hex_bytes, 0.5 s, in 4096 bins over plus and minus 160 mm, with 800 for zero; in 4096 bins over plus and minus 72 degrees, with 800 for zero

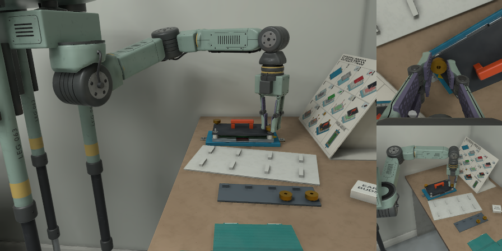R 236 272 878, 0 100 0, -77 0 63, 23. Base. Camera 339, -1 29 96, 100 4 0

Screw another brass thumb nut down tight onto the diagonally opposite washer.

7F67F28027FE805E11E0D800800800
